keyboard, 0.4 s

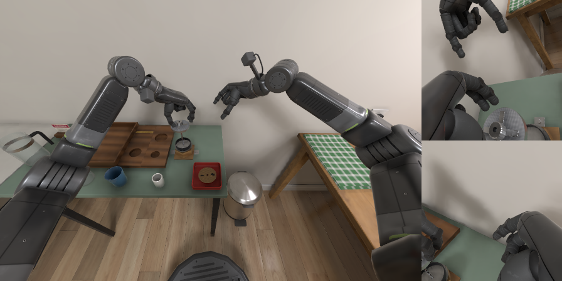R 38 287 454, -59 79 -15, -24 0 97, 58, tips 15 -3 124, 15 97 125, 6 44 74, -10 40 66, -21 39 59. L -101 321 416, 5 100 3, -86 6 -50, 50, tips 15 -14 124, 24 -79 125, 6 -79 125, -10 -40 66, -22 -39 60. Base. Camera 499, 1 71 70, 100 -2 0

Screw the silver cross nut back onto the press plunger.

L> d2 w32 q2 x1
